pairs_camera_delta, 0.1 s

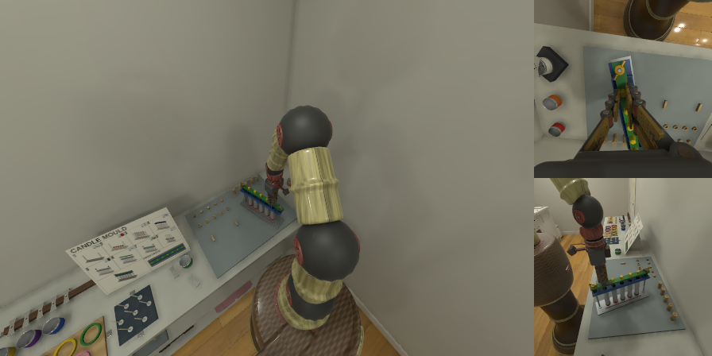R 36 129 992, 0 65 76, -70 54 -47, 11. Base. Camera 1057, 0 -65 -76

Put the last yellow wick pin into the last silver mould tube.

position x=+0 y=+0 z=+0 rotation rx=+0.4 ry=+0.0 rz=+0.0 grip=+40 | base forward=+0 left=+0 turn_left=+0.0
